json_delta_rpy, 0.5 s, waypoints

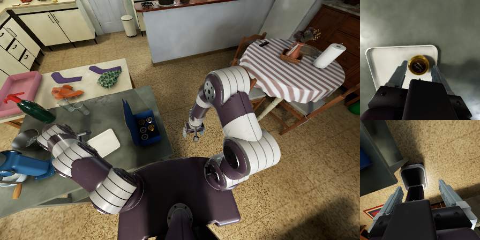R 318 -146 169, 0 0 -100, 0 -100 0, 94. L 411 617 36, -4 16 -99, 96 27 0, 65. Base. Camera 11 -9 859, 52 -9 -85, -17 -99 0

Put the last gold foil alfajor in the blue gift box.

{"right": {"position": {"x": -0.2, "y": -0.4, "z": 0.0}, "rotation": {"roll": 0.1, "pitch": 0.0, "yaw": 0.0}}, "left": {"position": {"x": 0.2, "y": 0.0, "z": -9.4}, "rotation": {"roll": 0.4, "pitch": -0.4, "yaw": 0.0}, "grip": 0.56}, "base": {"forward": 0.0, "left": 0.1, "turn_left": 0.0}}
